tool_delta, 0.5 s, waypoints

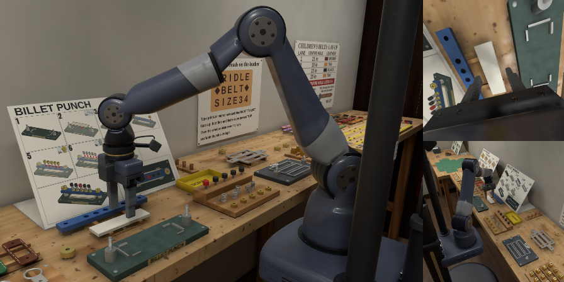R -195 360 746, 1 100 0, 74 0 -67, 56. Base. Camera 413, 1 26 97, 100 -3 0

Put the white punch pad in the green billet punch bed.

R499497527500499500500 B500500500
